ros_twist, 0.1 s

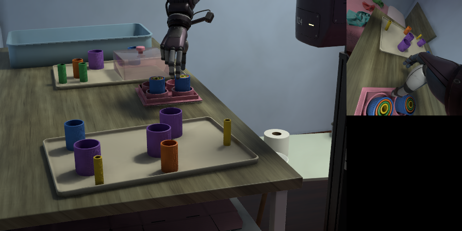R 402 -161 105, 0 -1 -100, 49 87 -1, 72, tips 12 -3 104, 20 82 105, 5 81 105, -8 34 55, -18 32 49. Base. Camera 745 1162 475, -22 -91 -34, -97 24 -2

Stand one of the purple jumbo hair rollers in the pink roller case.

twist: {linear: {x: 0.106, y: 0.262, z: -0.013}, angular: {x: 0.08, y: -0.01, z: -0.13}}
gripper: {position: 0.071}
thumb: {thumb_x: 0.000, thumb_y: 0.000, thumb_z: 0.000}
index: {index_x: 0.000, index_y: 0.000, index_z: 0.000}
middle: {middle_x: 0.000, middle_y: 0.000, middle_z: 0.000}
ring: {ring_x: 0.000, ring_y: 0.000, ring_z: 0.000}
little: {little_x: 0.000, little_y: 0.000, little_z: 0.000}
cmd_vel: {linear: {x: 0.000, y: 0.000}, angular: {z: 0.00}}
